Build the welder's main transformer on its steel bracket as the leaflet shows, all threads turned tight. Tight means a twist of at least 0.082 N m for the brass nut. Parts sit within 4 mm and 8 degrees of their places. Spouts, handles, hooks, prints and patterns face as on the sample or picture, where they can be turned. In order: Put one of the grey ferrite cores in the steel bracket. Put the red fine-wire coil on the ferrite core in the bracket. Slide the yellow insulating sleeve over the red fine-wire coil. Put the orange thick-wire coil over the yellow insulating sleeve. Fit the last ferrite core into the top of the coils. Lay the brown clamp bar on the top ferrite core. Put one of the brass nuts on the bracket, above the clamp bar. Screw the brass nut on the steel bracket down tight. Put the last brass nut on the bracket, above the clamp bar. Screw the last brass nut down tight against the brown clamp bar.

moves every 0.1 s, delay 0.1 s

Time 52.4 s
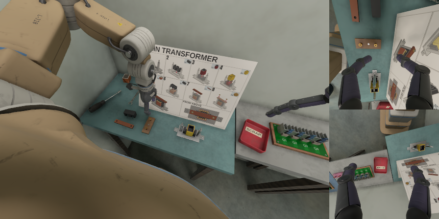C555 R586567287500600500416500554126t500426646i500574647e600486233 L483618341503599512521488597059t500538646i500462647e437521344 E534555

L462502519507498498500
L454504525508497498500
L452505528508497499500
L452505533507497499500
L456504536506497499500e454519478
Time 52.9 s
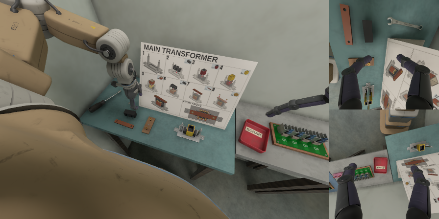C555 R586567287500600500416500554126t500426646i500574647e600486233 L464620352505597523516477596059t500538646i500462647e415526339 E534555

L461504541505497500500e466520482
L463505545503497501500e479514487
L467505546501497501500e492505494
L470505548501497500500
L476505551501497500500
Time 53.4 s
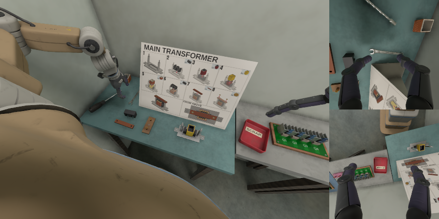C555 R587567287500600500416500554126t500426646i500574647e601486233 L443624374503596528511471595059t500538646i500462647e399533330 E534555

L481505554501497500500
L488504554501497500500
L494503552501497500500
L498502545
L501502536501498500500
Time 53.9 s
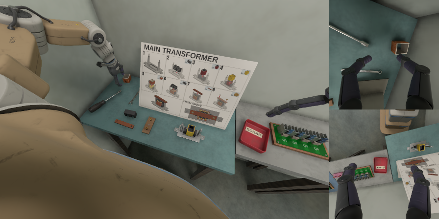C555 R587567287500600500416500554126t500426646i500574647e601486233 L433627401502596528506472596059t500538646i500462647e410535337 E534555

L502501524
L503499514
L502498506
hold
hold
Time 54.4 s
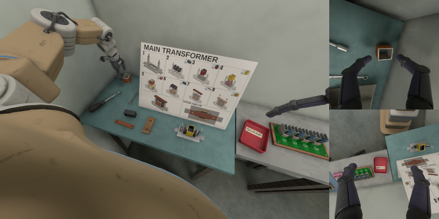C555 R587567287500600500416500554126t500426646i500574647e601486233 L432628414502596529504471596059t500538646i500462647e424539342 E534555

hold
hold
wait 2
L500498496
hold
hold
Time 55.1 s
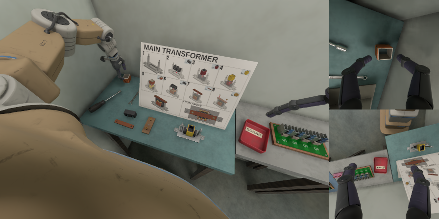C555 R587567287500600500416500554126t500426646i500574647e601486233 L432628414501596529504471596059t500538646i500462647e424539342 E534555

hold
L502501500501500500500
L503505503
L503513503501500500500
L503518502
L501519500
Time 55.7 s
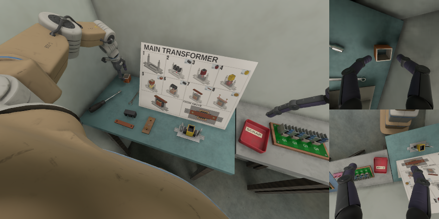C555 R587567287500600500416500554126t500426646i500574647e601486233 L433632415501595530504470595059t500538646i500462647e427541343 E534555

L501515498
L500510497
L500506497t500495500i500505500
L500502498
Lt500495500i500505500
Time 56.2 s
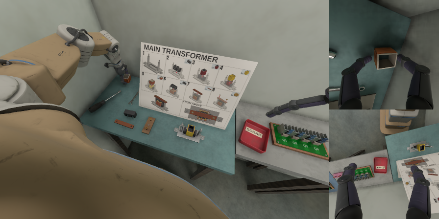C555 R587567287500600500416500554126t500426646i500574647e601486233 L433640416501595530504470595059t500538646i500463647e431548343 E534555

L501498498t500495500i500505500
L501498498t500499500i500501500
Lt500494499i500509498
Lt500489497i500518495
Lt500484496i500525493
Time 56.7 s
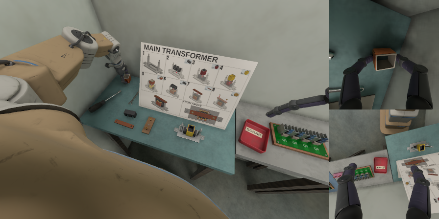C555 R587567287500600500416500554126t500426646i500574647e600486233 L433640417501595530504470595050t500533646i500467647e433549343 E534555

L500497497i500523494
Lt500484496i500524494
hold
hold
hold
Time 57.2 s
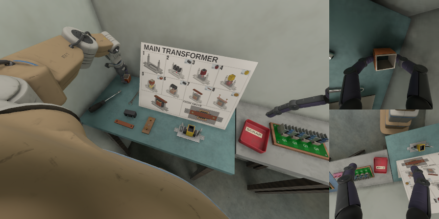C555 R587567287500600500416500554126t500426646i500574647e600486233 L433640416501595530504470595046t500532646i500469646e433549343 E534555

hold
hold
L500497496
hold
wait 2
L500493496
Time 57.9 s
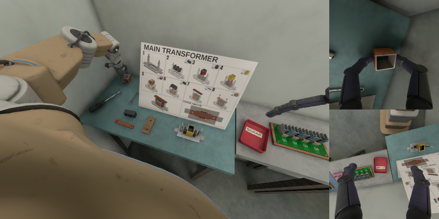C555 R587567287500600500416500554126t500426646i500574647e601486233 L433640416501595530504470595046t500531646i500468646e432549343 E534555

L500488495
L499483491
L499480484500501500500
L499476473
L499473461500502500500e454472486
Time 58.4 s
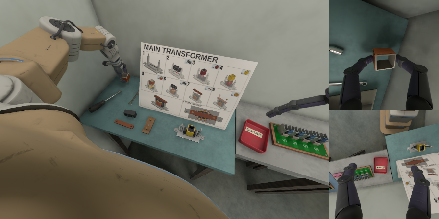C555 R587567287500600500416500554126t500426646i500574647e600486233 L433634412501595530505470595046t500531646i500468647e424543342 E534555

L501478451500502500500
L504484444500502500500
L510488444500502500500
L516490444499503500500
L523491447
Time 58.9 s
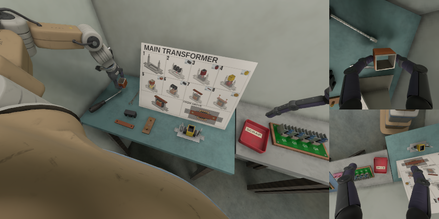C555 R587567287500600500416500554126t500426646i500574647e601486233 L436626388502595532508468594046t500531645i500468647e401534332 E534555

L528492449499502500500
L532492451499502500500
L534492452499502500500
Re499502502 L537492455498502500500e527492518
L540493457498502500500e539488523
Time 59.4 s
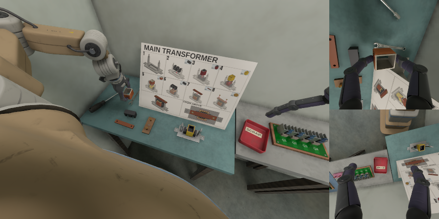C555 R587567287500600500416500554126t500426646i500574647e601486233 L451622363503595532511468594046t500531645i500468647e400534331 E534555

L544492461499502500500
L547492464499502500500
L550492467499502500500e572481520
L551493468499502500500e578478513
L550492469499502500500e578477503
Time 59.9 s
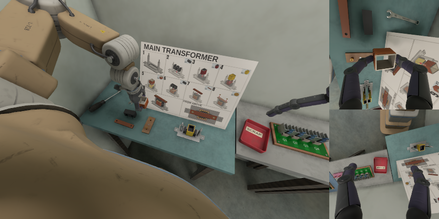C555 R587566287500600500416500554126t500426646i500574647e600486233 L475617346505595531515469594046t500531645i500468647e427526343 E534555

L549492470499502500500e571481495
L549492470e565487490
L550492470500502500500e564485482
L551493470500502500500e559487478
L549494473500502500500e550493476
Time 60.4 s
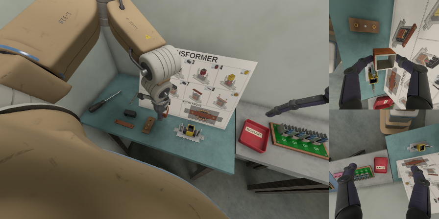C555 R586567287500600500416500554126t500426646i500574647e600486233 L500615332505595531518469593046t500531645i500468647e464517340 E534555

L550496473499502499500e545500475
L549497475500503499500
L543499478
L533503483
L521511489499501499500
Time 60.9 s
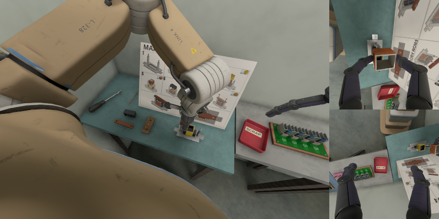C555 R586567287500600500416500554126t500426646i500574647e600486234 L525614320506595530521469593046t500531645i500468647e487516327 E534555

L509518495
L502518498
L499512499
L498505499
hold
